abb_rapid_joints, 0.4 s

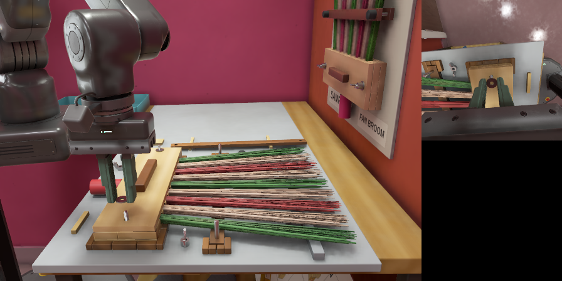R joints 54 52 78 0 50 48, 335 -482 99, 0 0 -100, -98 19 0, 19. Torso joints 508. Base. Camera 406 -969 349, 13 93 -34, 99 -15 -4
MoveAbsJ [53.5,51.7,78.4,0.0,50.0,47.7], vmax, fine, tool0;
g_MoveTo 18.7;
Set_torso [508.0];
Set_base [0.0,0.0,0.0];

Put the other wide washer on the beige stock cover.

MoveAbsJ [53.4,52.4,78.6,0.0,49.0,47.9], vmax, fine, tool0;
g_MoveTo 0.0;
Set_base [0.0,-0.1,0.0];
